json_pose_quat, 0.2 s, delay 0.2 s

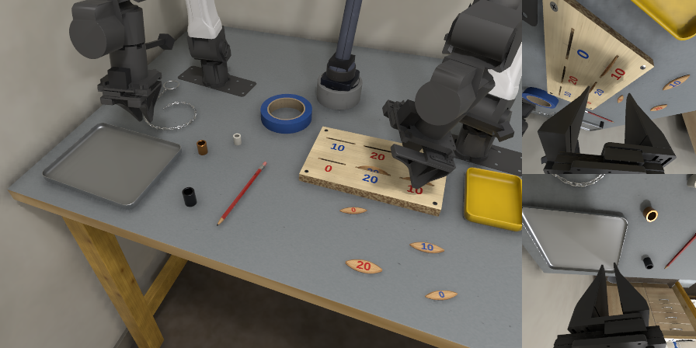R 360 -242 113, 24 2 -97, -36 93 -7, 16. L 228 224 62, 10 -40 -91, 89 44 -9, 62. Camera 793 268 568, -61 -38 -70, -49 87 -5
{"right": {"position": [0.360, -0.242, 0.113], "rotation": [0.121, -0.184, 0.975, -0.012], "gripper": 0.016}, "left": {"position": [0.228, 0.224, 0.062], "rotation": [0.152, 0.509, 0.835, -0.146], "gripper": 0.062}}

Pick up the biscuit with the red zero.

{"right": {"position": [0.321, -0.191, 0.110], "rotation": [0.247, -0.381, 0.891, -0.021]}, "left": {"position": [0.250, 0.206, 0.063], "rotation": [0.120, 0.330, 0.929, -0.113]}}
